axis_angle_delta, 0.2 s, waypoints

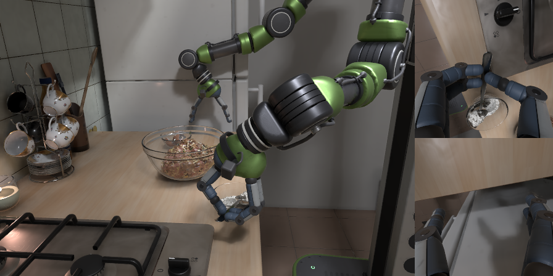R 584 -92 45, 0 0 -100, 100 0 0, 126, tips 0 -75 146, 12 74 147, -12 74 147. L 414 589 62, 22 11 -97, 95 -24 19, 1, tips 0 10 129, 12 -9 131, -12 -9 131. Camera 331 1073 384, 21 -92 -33, -98 -21 -4

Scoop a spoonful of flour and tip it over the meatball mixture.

right position: 0.0 0.0 0.0
left position: 0.5 0.2 1.2; rotation: -0.17 0.98 0.13 7.6; gripper: 0.0; thumb: 0.0 -0.4 -0.2; index: 0.0 0.3 -0.2; middle: 0.0 0.3 -0.2
